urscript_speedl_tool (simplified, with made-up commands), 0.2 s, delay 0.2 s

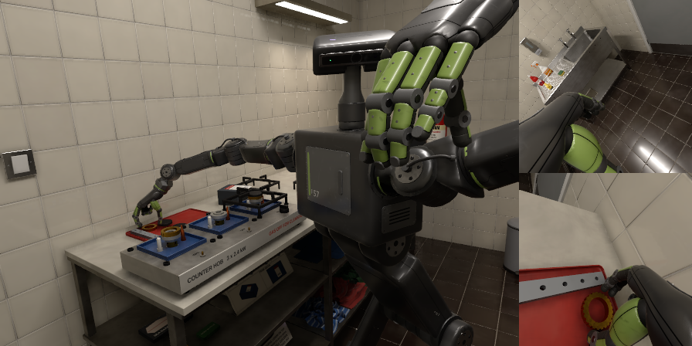R -470 459 1301, 1 100 0, -99 1 -13, 61, tips 15 9 124, 23 85 125, 6 85 125, -10 40 66, -21 39 59. L 145 48 311, 0 100 0, 89 0 46, 96, tips 15 12 123, 21 -106 124, 4 -106 125, -13 -107 122, -28 -104 102. Base. Camera 1350, -1 21 98, 100 6 0

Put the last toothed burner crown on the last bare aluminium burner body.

right: speedl(in_tool([0.001, -0.001, 0.007, 0.00, 0.00, 0.00]), a=5)
right: rq_move(90)
right: set_thumb([0.000, 0.000, 0.000])
right: set_index([0.000, 0.000, 0.000])
right: set_middle([0.000, 0.000, 0.000])
right: set_ring([0.000, 0.000, 0.000])
right: set_little([0.000, 0.000, 0.000])
left: speedl(in_tool([0.000, 0.000, 0.000, 0.00, 0.00, 0.00]), a=5)
left: rq_move(0)
left: set_thumb([0.000, 0.000, 0.000])
left: set_index([0.000, 0.000, 0.000])
left: set_middle([0.000, 0.000, 0.000])
left: set_ring([0.000, 0.000, 0.000])
left: set_little([0.000, 0.000, 0.000])
set_base([0.000, 0.000, 0.00])
